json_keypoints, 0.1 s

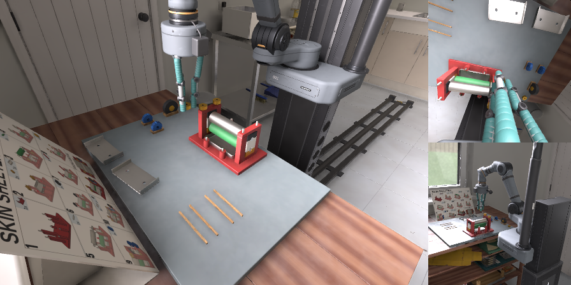R 589 -5 170, 1 -1 -100, 86 -51 1, 24. Base. Camera 914 474 467, -54 -60 -60, -76 65 3
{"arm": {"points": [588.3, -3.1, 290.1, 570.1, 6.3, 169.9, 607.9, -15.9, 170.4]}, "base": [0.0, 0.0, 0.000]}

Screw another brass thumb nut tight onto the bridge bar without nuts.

{"arm": {"points": [573.7, 31.2, 290.1, 557.8, 32.2, 170.1, 590.7, 28.8, 170.2]}, "base": [0.1, 0.0, 0.000]}
